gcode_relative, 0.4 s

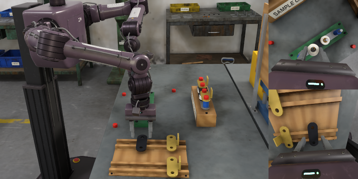R 520 -335 59, 0 0 -100, -98 -18 0, 55. L 455 -3 101, 30 -16 -94, -47 -88 0, 41. Base. Camera 769 -1267 684, -25 87 -41, 96 26 -4

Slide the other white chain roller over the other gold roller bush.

T1 G91 G1 X0.3 Y0.1 Z-0.1
T2 G91 G1 X-0.5 Y1.1 Z-5.6 A0.0 B0.0 C0.0 S1.3
